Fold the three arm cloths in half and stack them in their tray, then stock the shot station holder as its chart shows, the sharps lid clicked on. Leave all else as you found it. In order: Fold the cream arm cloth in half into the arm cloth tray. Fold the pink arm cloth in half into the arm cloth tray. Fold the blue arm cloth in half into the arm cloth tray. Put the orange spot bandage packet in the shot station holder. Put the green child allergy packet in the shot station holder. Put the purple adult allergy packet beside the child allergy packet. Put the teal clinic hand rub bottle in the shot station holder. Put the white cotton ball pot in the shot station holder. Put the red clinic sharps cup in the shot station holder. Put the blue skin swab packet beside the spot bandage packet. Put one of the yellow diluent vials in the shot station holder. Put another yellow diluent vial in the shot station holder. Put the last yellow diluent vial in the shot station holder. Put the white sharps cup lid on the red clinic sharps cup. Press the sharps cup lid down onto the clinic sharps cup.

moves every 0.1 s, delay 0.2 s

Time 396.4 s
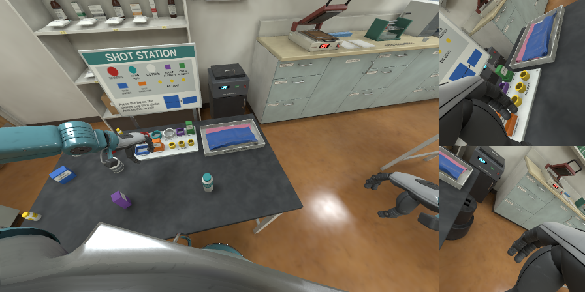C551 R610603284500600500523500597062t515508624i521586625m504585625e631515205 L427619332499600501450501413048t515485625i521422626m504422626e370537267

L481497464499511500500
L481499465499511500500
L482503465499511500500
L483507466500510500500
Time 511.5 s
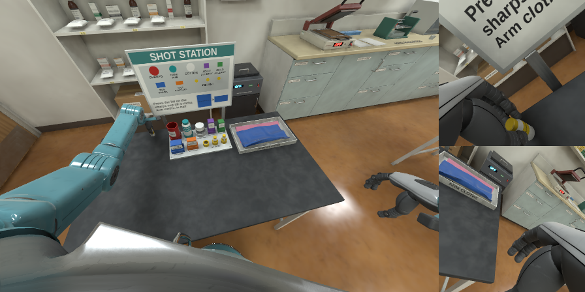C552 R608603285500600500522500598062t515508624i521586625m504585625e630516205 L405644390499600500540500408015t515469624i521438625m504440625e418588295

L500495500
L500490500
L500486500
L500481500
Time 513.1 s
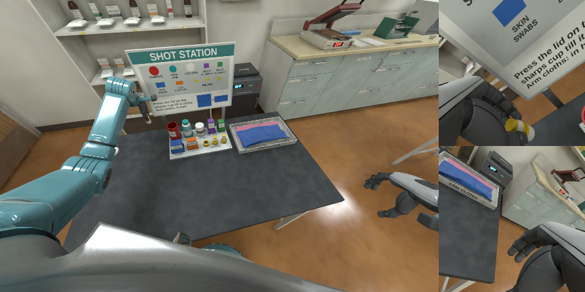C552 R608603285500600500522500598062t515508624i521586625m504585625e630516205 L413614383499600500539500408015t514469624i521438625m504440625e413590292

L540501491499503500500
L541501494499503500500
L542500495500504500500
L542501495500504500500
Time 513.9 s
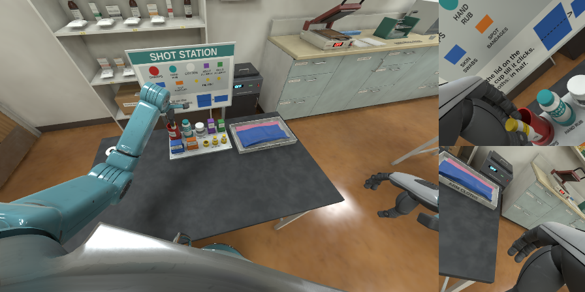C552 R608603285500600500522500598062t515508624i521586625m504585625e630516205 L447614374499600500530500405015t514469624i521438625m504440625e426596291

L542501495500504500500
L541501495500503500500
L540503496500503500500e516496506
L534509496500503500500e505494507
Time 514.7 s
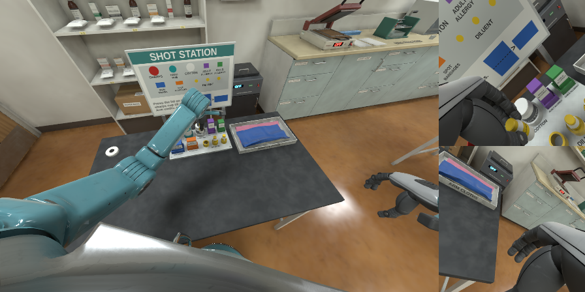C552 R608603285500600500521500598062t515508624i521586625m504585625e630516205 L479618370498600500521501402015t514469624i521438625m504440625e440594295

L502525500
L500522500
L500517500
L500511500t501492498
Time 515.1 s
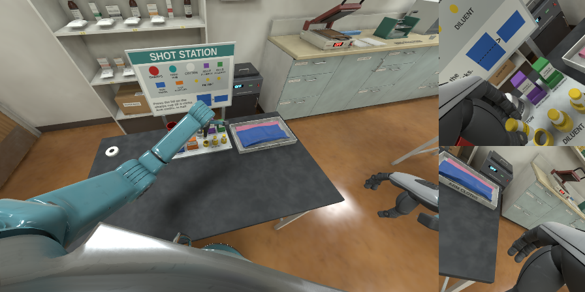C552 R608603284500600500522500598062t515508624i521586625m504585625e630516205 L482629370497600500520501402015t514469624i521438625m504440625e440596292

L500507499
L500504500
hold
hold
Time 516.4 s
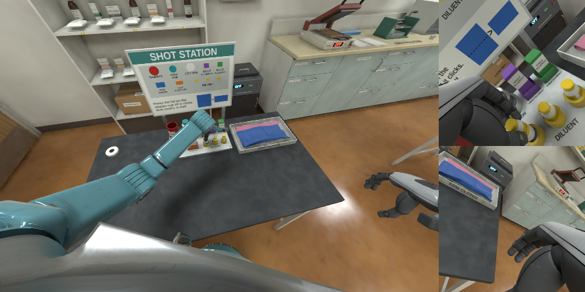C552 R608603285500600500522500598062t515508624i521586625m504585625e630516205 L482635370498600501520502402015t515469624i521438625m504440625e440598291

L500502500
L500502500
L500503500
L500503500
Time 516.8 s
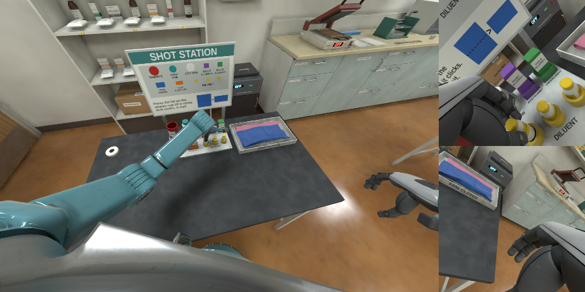C552 R608603285500600500522500598062t515508624i521586625m504585625e630516205 L482636370498600501520502402015t515469624i521438625m504440625e440598290

hold
L500503500
L500504500
L500505499
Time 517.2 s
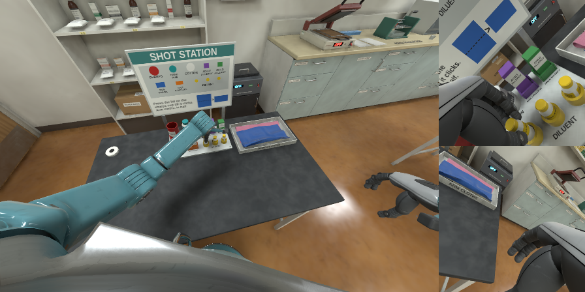C552 R608603285500600500522500598062t515508624i521586625m504585625e630516205 L482637370498600501520502402015t515469624i521438625m504440625e440598290

L500505500
L500505500
L500504500
L500503500
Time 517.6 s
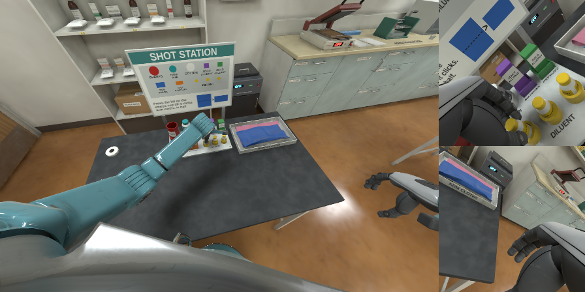C552 R608603285500600500522500598062t515508624i521586625m504585625e630516205 L482639370498600501520502402015t515469624i521438625m504440625e440599290

L500502500
L500502500
L500502500
L500502500
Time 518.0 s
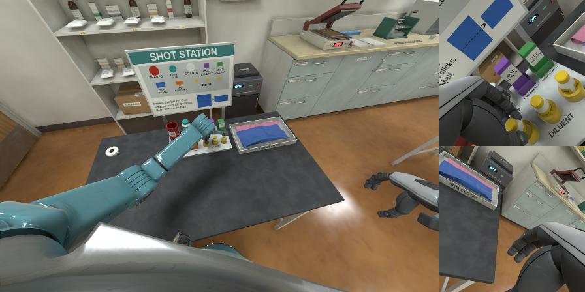C552 R608603285500600500522500598062t515508624i521586625m504585625e630516205 L482640370498600501520502402015t515469624i521438625m504440625e440599289

L500502500
hold
hold
Lt501496499i500502499m500502499
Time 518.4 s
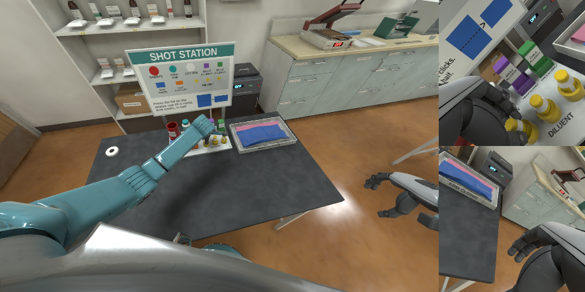C552 R608603285500600500522500598062t515508624i521586625m504585625e630516205 L482641370498600501520502402015t515469624i521438625m504440625e441599289

Lt500501500i500501500m500501500
Li500499500m500499500
Lt500501500i500498500m500498500
Lt500502500i500497500m500497500
Lt500503500i500497500m500497500
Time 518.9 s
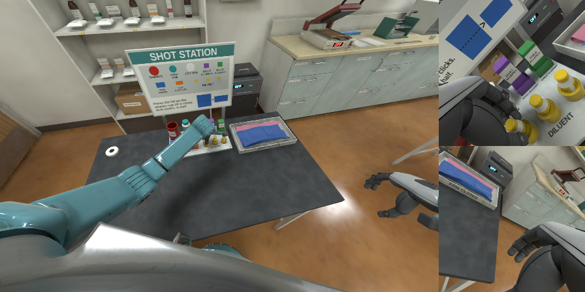C552 R608603285500600500522500598062t515508624i521586625m504585625e630516205 L482641370498600501520502402017t515471624i521437625m504439625e441599289

Lt500506500i500494500m500492500
hold
Li500496500
Lt501501500
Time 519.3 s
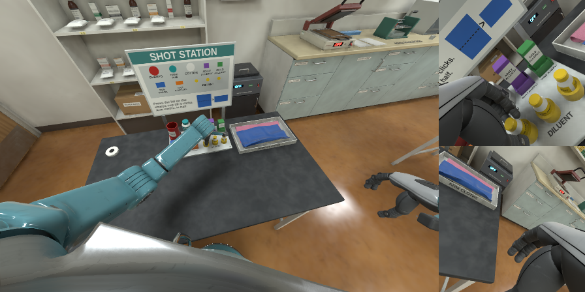C552 R608603285500600500522500598062t515508624i521586625m504585625e630516205 L482641370498600501520502402025t514474624i521433625m503435625e441599289

Lm501499500
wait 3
L500497500
L500494500
L500489500
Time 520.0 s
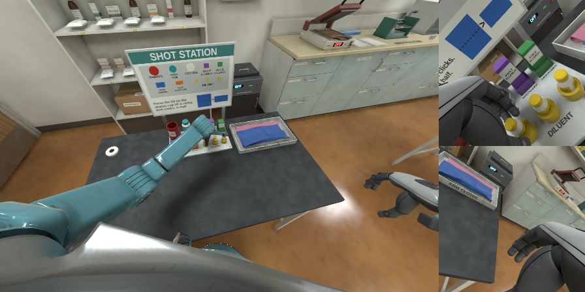C552 R608603285500600500522500598062t515508624i521586625m504585625e630516205 L482641370498600501520502402033t515477624i521430625m504429625e441599289

L500484500t500501500i500499500m500499500
L500477500
L499472500i500498500m500498500
L496470499500499500500t500501500
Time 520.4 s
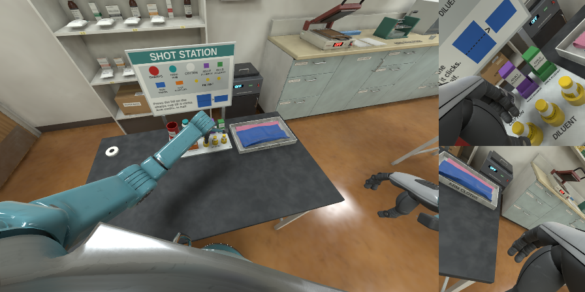C552 R608603285500600500522500598062t515508624i521586625m504585625e630516205 L482636370498600501520502402033t515477624i521429625m504429625e440598290

L490472497t500503500i500498500m500498500e490494506
L480480495500498500500t500503500i500497500m500497500
L470489493500496499500i500498500m500498500
L464496491499495499500t500504500i500496500m500496500
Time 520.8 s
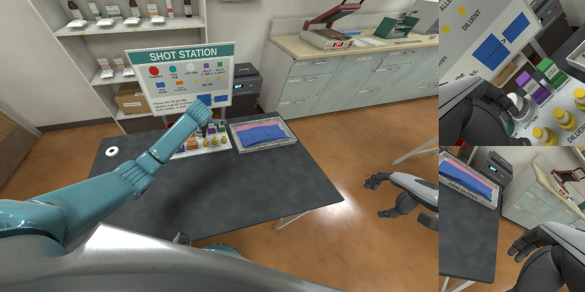C552 R608603285500600500521500598062t515508624i521586625m504585625e630516205 L480625370498600501521502402036t515479624i521427625m504427625e438596292

L461498490499495499500t500503500i500498500m500498500
L460499489499496500500t500505500i500495500m500495500
L459499489500495500500t500502500i500498500m500498500
L460499490500495499500t500506500i500495500m500495500
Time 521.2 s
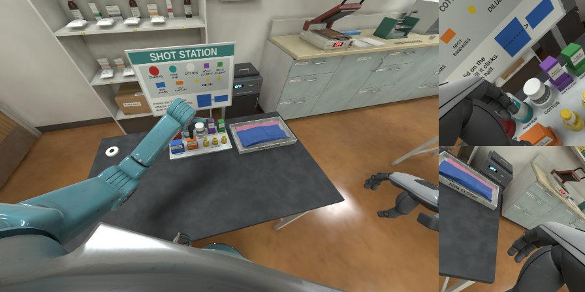C552 R608603285500600500522500598062t515508624i521586625m504585625e630516205 L464622365499600501528501404045t515483624i521423625m504423626e428598289

L460499491499495499500t500502500i500498500m500498500
L460500492499496500500t500506500i500495500m500495500
L460501493500496500500t500502500i500498500m500498500
L460503495500496500500t500505500i500495500m500496500e474495487
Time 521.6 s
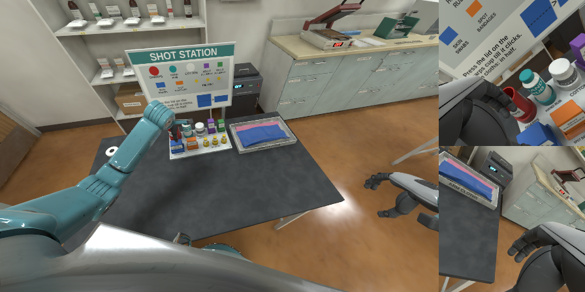C552 R608603285500600500521500598062t515508624i521586625m504585625e630516205 L447621361500600500534500406054t515487624i521419625m504419626e417599282

L460504498500495500500t500502500i500498500m500498500
L459505500500495500500t500504500i500496500m500496500
L459506500500496500500i500498500m500498500
L459506499500496500500t501503500i500497500m500497500
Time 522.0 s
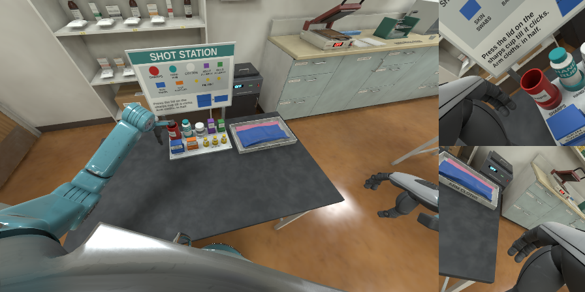C552 R608603285500600500521500598062t515508624i521586625m504585625e630516205 L430623359500600501540500408062t515492624i522415626m504415626e406597276

L459505499500496501500t501503500
L459505499500496501500t500503500i500497500m500497500
L459505500500496500500m500497500
L459506499500496500500t500502500i500497500m500497500
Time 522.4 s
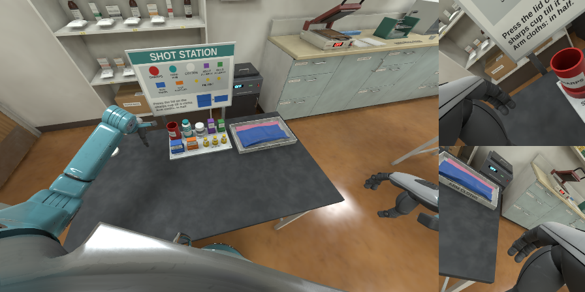C552 R608603285500600500521500598062t515508624i521586625m504585625e630516205 L413625359500600501545501411069t515495624i522411626m504412626e399595271

L460506499500496500500t500503500m500497500
L460505500500496500500i499498500
L460505500500496500500t500503500i499497500m500497500
L459506499500496501500
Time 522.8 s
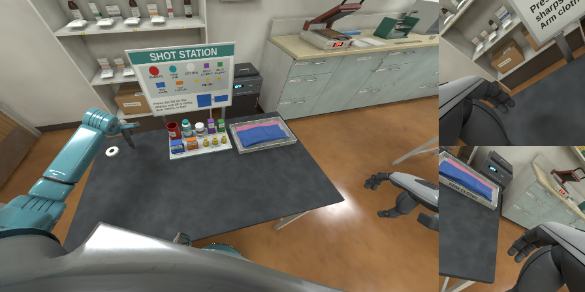C552 R608603285500600500522500598062t515508624i521586625m504585625e630516205 L398627358500600500550500413074t515498624i522408626m504408626e393592267

L460507499500496501500t500502500i500498500
L462511501500496500500
L465515502500496500500
L469516502500496500500
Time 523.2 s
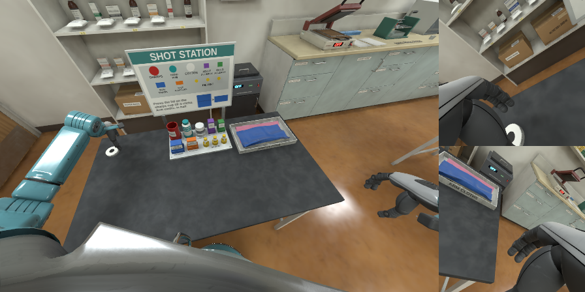C552 R608603285500600500521500598062t515508624i521586625m504585625e630516205 L381630358500600500554500416080t515501624i521406626m504406626e389590265

L474516502
L479514502500498501500
L484511502500498501500
L489508501
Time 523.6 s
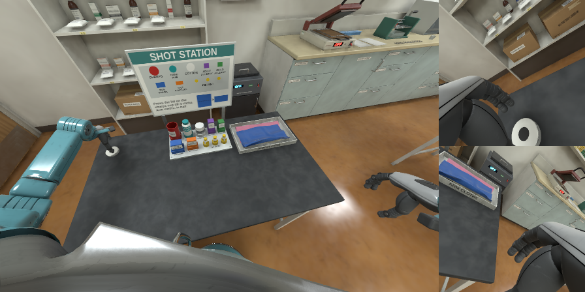C552 R608603285500600500522500598062t515508624i521586625m504585625e630516205 L368636359501600500559499419081t515501624i521405626m504405626e389588266

L494505501501499500500
L497502500
hold
hold
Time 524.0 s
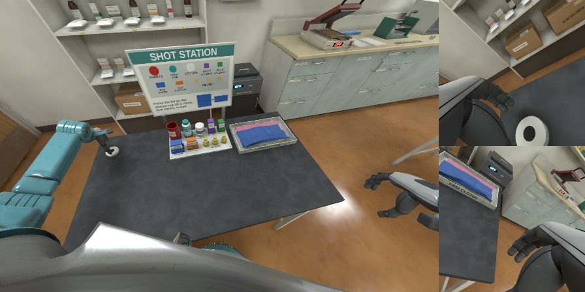C552 R608603285500600500522500598062t515508624i521586625m504585625e630516205 L363640359500600500560500420081t515501624i521405626m504405626e389588267

hold
L500502500
L500504500t500499500i500501500m500501500
L500506501t500496500
L500509501t500498500m500502500
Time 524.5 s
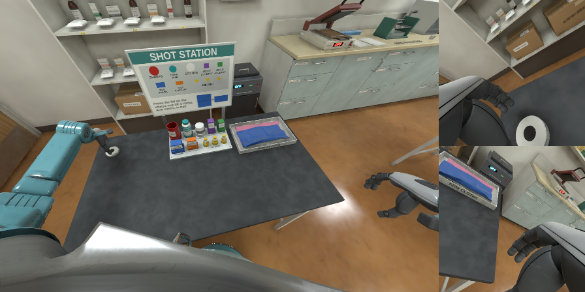C552 R608603285500600500522500598062t515508624i521586625m504585625e630516205 L362640359500600501561500420081t515501624i521405626m504405626e389588267

L501512500t500498500i500501500m500501500
L501514499500500501500t500495500i500504500m500502499
L500513500501500501500t500501500i501500500m500500499
L500511500t500496500i500502500m500502500
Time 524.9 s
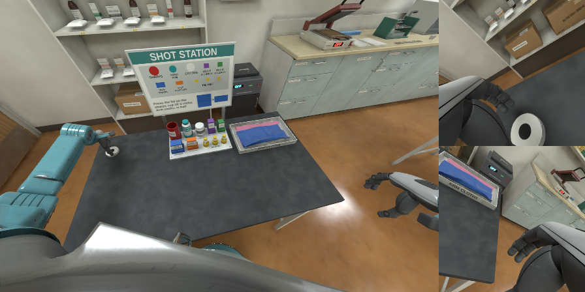C552 R608603285500600500522500598062t515508624i521586625m504585625e630516205 L362644359500600500561500420077t515499624i521406626m504407626e391589268

L500508500t500501500
L500504500
L500502500
hold
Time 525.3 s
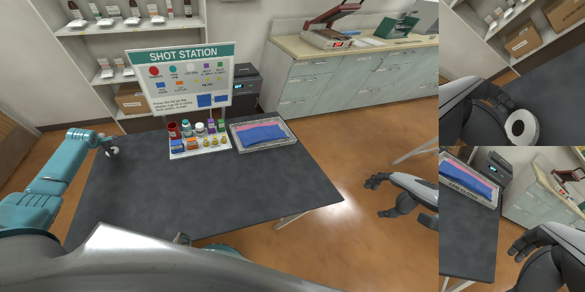C552 R608603285500600500522500598062t515508624i521586625m504585625e630516205 L362649359499600501560501420072t515496625i521409626m504409625e392591268

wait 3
L500501500
L500502500
L500503500
hold
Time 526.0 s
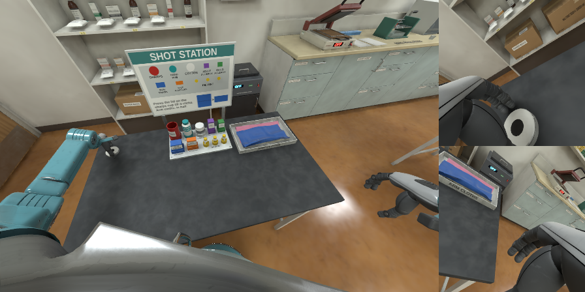C552 R608603285500600500522500598062t515508624i521586625m504585625e630516205 L362649359499600501561501420073t515497625i521409626m504409625e392591268

L500502500
L500502500
L500502500
hold
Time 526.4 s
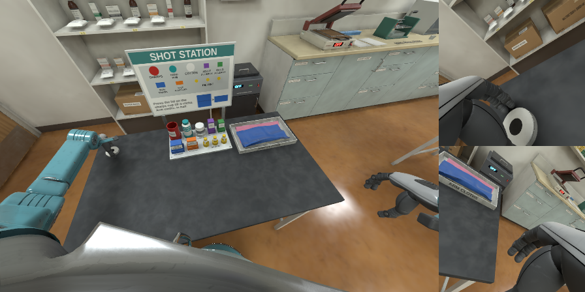C552 R608603285500600500522500598062t515508624i521586625m504585625e630516205 L362650359499600501561501420073t515497625i521409626m504409625e393591268

L500502500
hold
L500500500
hold
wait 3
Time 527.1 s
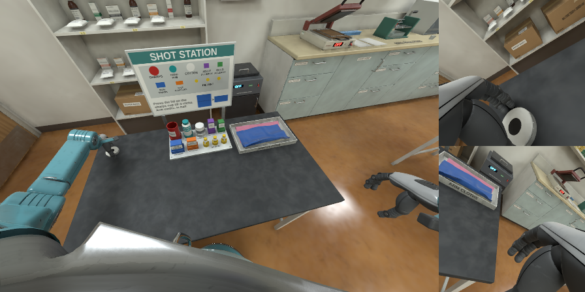C552 R608603284500600500522500598062t515508624i521586625m504585625e630516205 L362650359499600501560501420073t515498624i521409626m504409625e393591269

hold
Lt500499500m500502500
Lt500496500i500504500m500505500
Lm500505500
Lt500495500i500504500m500505500
Lt500495500i500504500m500505500
Li500504500m500505500
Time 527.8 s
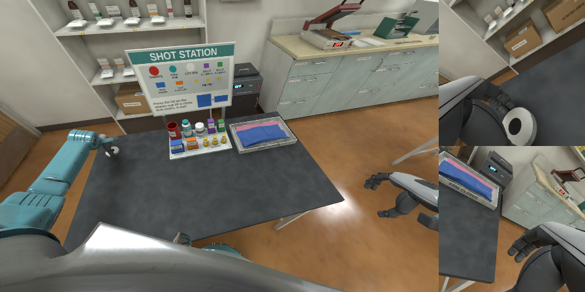C552 R608603285500600500522500598062t515508624i521586625m504585625e630516205 L362650359499600501561501420067t515496624i521412626m504414625e393591269

Lt500495500i500504500m500505500
Lt500495500i500504500m500505500
Lt500495500i500505500m500505500
Lt500501500i500505500m499500500
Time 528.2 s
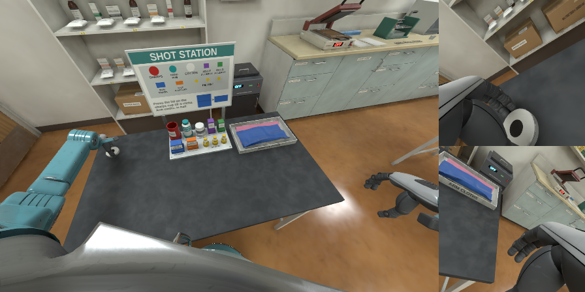C552 R608603285500600500522500598062t515508624i521586625m504585625e630516205 L362650359499600501560501420057t515491624i521418626m504420625e393591269

Lt500501500i500505500m500499500
Lt500497500i500501500m500502500
Lt500491500i500502500m500503500
Lt501488499i500504499m500504499
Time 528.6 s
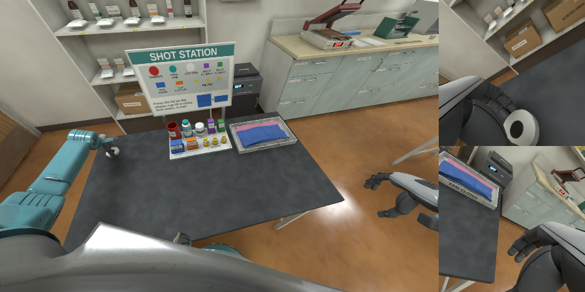C552 R608603285500600500522500598062t515508624i521586625m504585625e630516205 L362650359499600501561501420055t515492624i521422626m504422626e393591269

Li500505499
Lt501489499i500506499m500505499
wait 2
L500498500
L500495500
L500491500
L500487500
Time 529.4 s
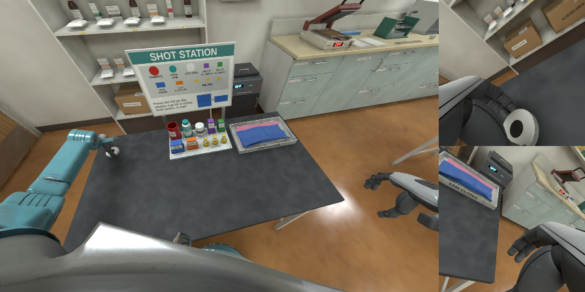C552 R608603285500600500522500598062t515508624i521586625m504585625e630516205 L362650359499600501560501420053t515490624i521422625m504422625e393591269

L500482500
L500477500
L500472500
L500468500
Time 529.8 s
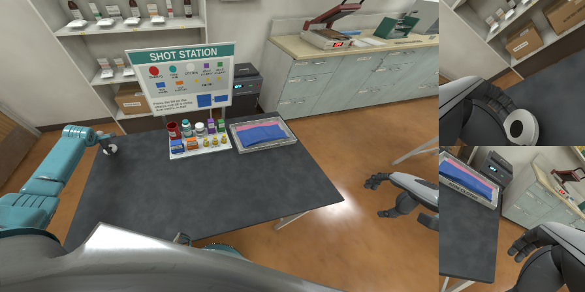C552 R608603285500600500522500598062t515508624i521586625m504585625e630516205 L362644359499600501561502420053t515490624i521422625m504422625e391590268

L501464500
L501462501
L506466502500501500500
L512472504
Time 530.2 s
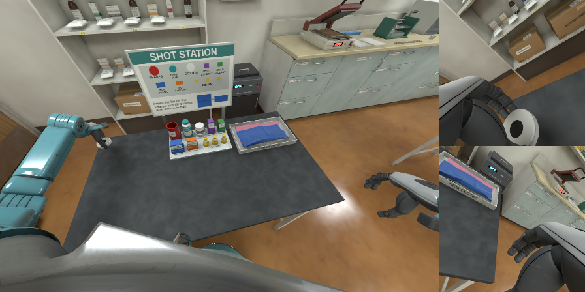C552 R608603285500600500522500598062t515508624i521586625m504585625e630516205 L363630359499600501561502420053t516490624i521422625m504422625e387586266

L520480506500502500500
L528487509500503500500t499490499m501505499
L534495511500504500500
L538498513501504500500
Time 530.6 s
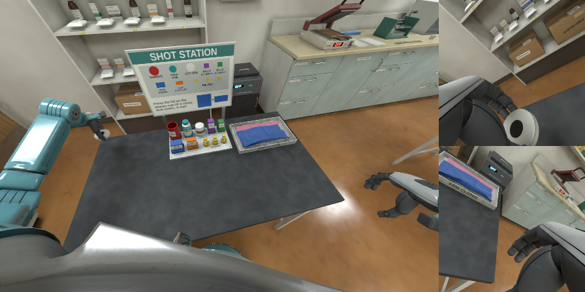C552 R608603285500600500522500598062t515508624i521586625m504585625e630516205 L369619361499600502559502419053t515490624i521422625m504422625e386584268

L540500513501504499500
L539500512500504499500
L539499512500504500500
L539499512501505500500
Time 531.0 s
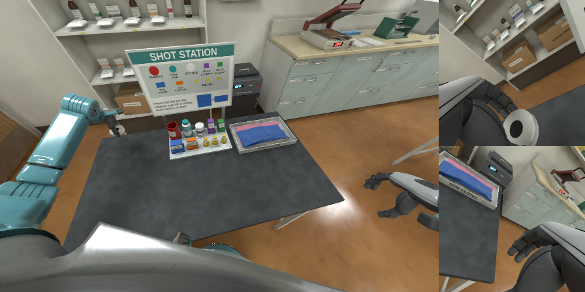C552 R608603285500600500522500598062t515508624i521586625m504585625e630516205 L385618367500600503554502416053t515490624i521422625m504422625e390586273

L539499513501505500500
L539500513501504500500t501489500
L539500513501504500500
L539500512501504500500
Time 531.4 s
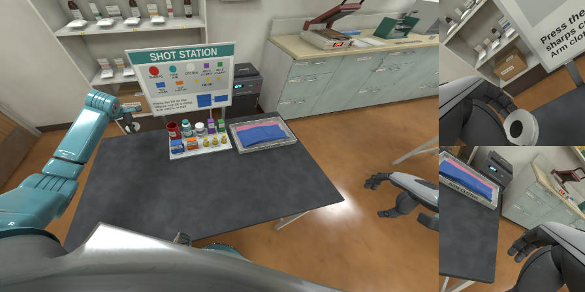C552 R608603285500600500522500598062t515508624i521586625m504585625e630516205 L401618372499600503548503413053t515490624i521422625m504422625e397589279

L539499512500504500500
L540499512500504499500
L539499512501504500500
L538500512501504500500
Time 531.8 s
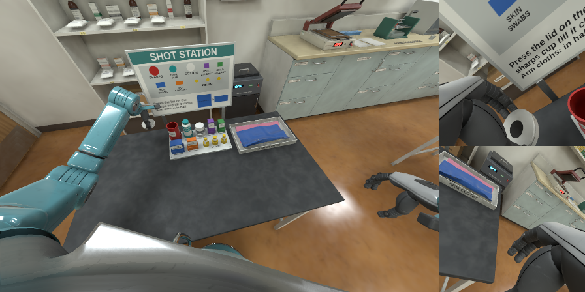C552 R608603285500600500522500598062t515508624i521586625m504585625e630516205 L417617377499600504543504410053t515490624i521422625m504422625e405590285

L534502511501504500500
L528504509501503500500
L523505507500503500500e511498507
L518506506
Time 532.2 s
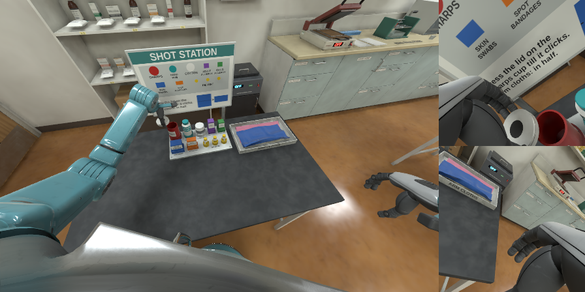C552 R608603285500600500522500598062t515508624i521586625m504585625e630516205 L432618382500600505538505408053t515490624i521422625m504422625e415591291

L510509503500501499500
L504511501
L501510500
L501507500
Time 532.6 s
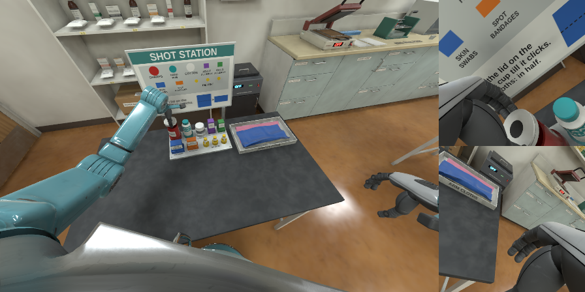C552 R608603285500600500522500598062t515508624i521586625m504585625e630516205 L438621384500600505536505407053t515490624i521422625m504422625e419591293

hold
hold
L499500500
hold
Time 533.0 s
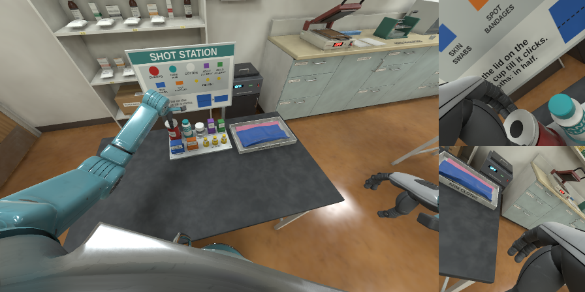C552 R608603285500600500522500598062t515508624i521586625m504585625e630516205 L439624384500600505536505407053t515490624i521422625m504422625e419591293

hold
L500501500499500501500t502489499
L501501500498500501500
L502501500497500501500
L501502500
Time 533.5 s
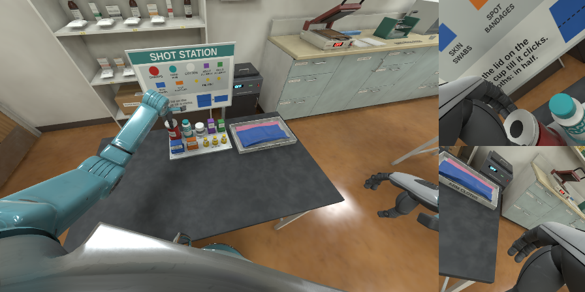C552 R608603285500600500522500598062t515508624i521586625m504585625e630516205 L439624384500600505536505407053t515490624i521422625m504422625e419591293

L500502500498500500500
L500502500499500500500
L500501501
L500502500
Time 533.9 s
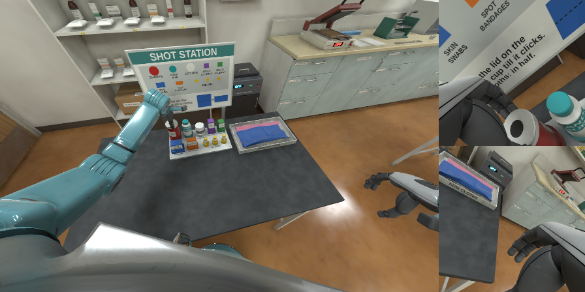C552 R608603285500600500522500598062t515508624i521586625m504585625e630516205 L439625384499600501536501407053t516490624i521422625m504422625e420591294

L500502500t499490500
L500502500
L500503500
hold
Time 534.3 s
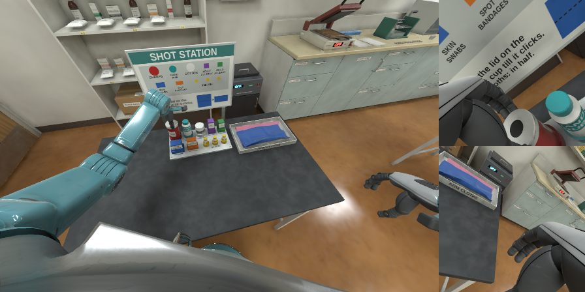C552 R608603285500600500522500598062t515508624i521586625m504585625e630516205 L439625384499600501536501407053t516490624i521422625m504422625e421591294

L500500500
hold
hold
hold
